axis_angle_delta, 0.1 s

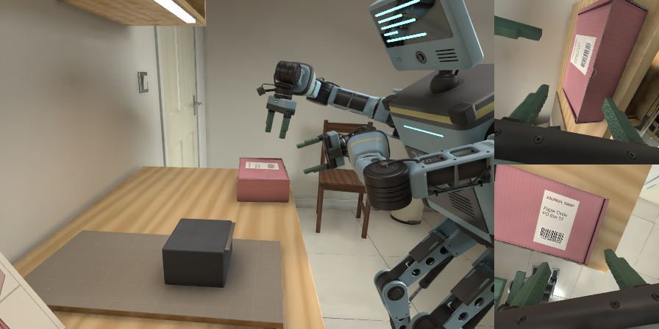R 562 -236 1033, 17 -2 -98, 38 -92 8, 80. L 488 -117 966, 94 -11 -32, -32 3 -95, 80. Base. Camera 789 809 1228, -12 -95 -29, -99 12 1

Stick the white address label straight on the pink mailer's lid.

done
